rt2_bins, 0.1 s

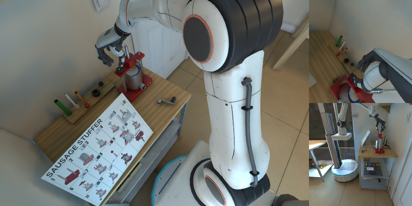R 694 -153 1046, 1 -5 -100, 93 36 -1, 33, tips 22 40 176, 34 95 177, 9 94 177, -14 57 93, -30 55 84. Base. Camera 162 152 1614, 36 -37 -86, -77 -63 -5

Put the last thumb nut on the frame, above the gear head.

0 138 128 124 130 131 109 201 128 134 126 128 125 127 128 125 127 128 128 126 127 128 127 128 128 128
